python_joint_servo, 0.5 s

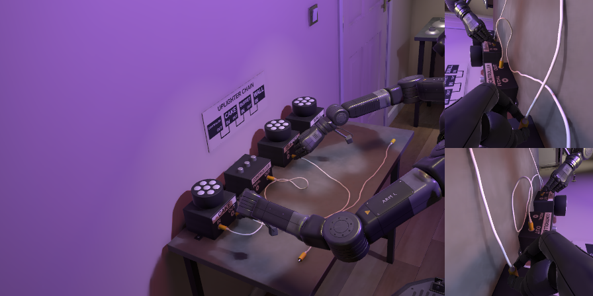R joints 75 36 -82 83 75 -27 -60, 647 -85 49, 70 1 -71, -2 100 0, 2, tips 16 35 125, 16 58 127, 6 45 63, -10 43 57, -22 41 51. L joints 61 51 -56 68 111 -46 -115, 653 318 45, 70 -2 -71, 3 100 0, 2, tips 15 -34 125, 16 -58 126, 7 -45 63, -10 -43 57, -22 -41 51. Torso joints 216. Base. Camera -81 1257 962, 56 -68 -48, -81 -57 -14
right.servo_j([1.317, 0.627, -1.439, 1.451, 1.311, -0.479, -1.054])
right.gripper.move(0.002)
right.move_thumb(0.016, 0.035, 0.125)
right.move_index(0.016, 0.058, 0.127)
right.move_middle(0.006, 0.045, 0.063)
right.move_ring(-0.010, 0.043, 0.057)
right.move_little(-0.022, 0.041, 0.051)
left.servo_j([1.069, 0.887, -0.977, 1.191, 1.942, -0.810, -2.001])
left.gripper.move(0.002)
left.move_thumb(0.015, -0.034, 0.125)
left.move_index(0.016, -0.058, 0.126)
left.move_middle(0.007, -0.045, 0.063)
left.move_ring(-0.010, -0.043, 0.057)
left.move_little(-0.022, -0.041, 0.051)
torso.move(0.216)
base.move(0.000, 0.000, 0.000)

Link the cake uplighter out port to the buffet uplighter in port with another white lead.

right.servo_j([1.313, 0.585, -1.427, 1.350, 1.435, -0.479, -1.205])
right.gripper.move(0.000)
right.move_thumb(0.017, 0.045, 0.122)
right.move_index(0.018, 0.047, 0.123)
right.move_middle(0.006, 0.045, 0.064)
left.servo_j([1.092, 0.834, -0.971, 1.103, 1.940, -0.840, -2.036])
left.gripper.move(0.000)
left.move_thumb(0.016, -0.043, 0.122)
left.move_index(0.017, -0.050, 0.124)
left.move_little(-0.021, -0.041, 0.052)
